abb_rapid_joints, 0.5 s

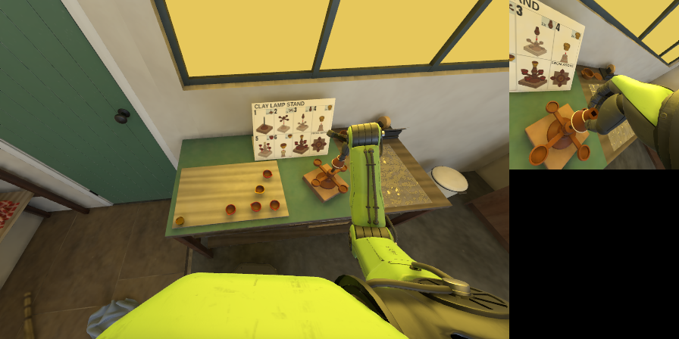R joints 24 22 102 -95 31, 563 -341 1055, -1 -3 -100, 82 -58 1, 22, tips 16 27 124, 25 64 125, 7 64 126, -10 43 56. Torso joints 841. Base. Camera 122 2 1584, 56 2 -83, 3 -100 0
MoveAbsJ [23.9,22.2,102.3,-95.5,31.2], vmax, fine, tool0;
g_MoveTo 21.9;
Set_thumb [15.8,26.9,124.4];
Set_index [24.6,63.6,125.4];
Set_middle [6.6,63.9,125.9];
Set_ring [-10.2,42.9,55.8];
Set_torso [840.8];
Set_base [0.0,0.0,0.0];

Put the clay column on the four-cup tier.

MoveAbsJ [20.5,21.5,99.4,-88.7,32.1], vmax, fine, tool0;
g_MoveTo 6.7;
Set_thumb [17.2,48.8,117.4];
Set_index [21.8,52.8,121.5];
Set_middle [5.7,52.5,120.5];
Set_ring [-10.2,42.9,55.7];
